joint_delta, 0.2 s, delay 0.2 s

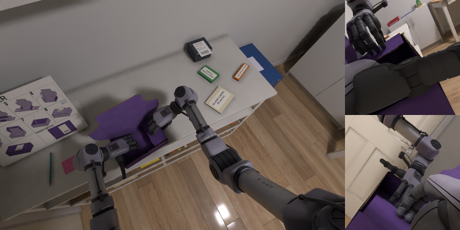R joints 25 -1 69 59 -98 -90, 492 -78 892, -5 39 -92, -10 91 39, 38, tips 15 20 124, 23 72 125, 5 73 125, -13 70 122, -33 70 110. L joints 15 -3 75 47 -84 -79, 465 88 826, -5 -24 -97, -20 95 -23, 73, tips 120 3 40, 24 -84 124, 5 -84 121, -14 -83 119, -42 -112 96. Torso joints 651. Base. Camera 215 -25 1662, 38 -18 -91, -42 -91 0

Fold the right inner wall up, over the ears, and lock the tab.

R488443530326499513498t500501500i500501500m500499500r500499500l501499500 L502490478467509504499t500500500i500501500m500501501r500501501l500498499 T499 B500500500
